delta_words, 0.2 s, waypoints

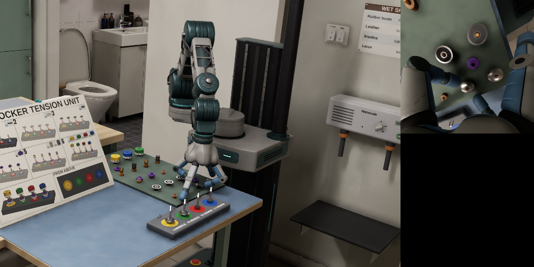R 55 717 1649, -1 100 -4, 92 0 -38, 38, tips 0 -28 128, 124 0 138, 0 28 127, -124 0 138. Base. Camera 722, 3 31 95, 100 -9 0

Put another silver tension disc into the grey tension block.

R down 2 tipaway 0 open 1t500501500m500500500r500500500 B500500500
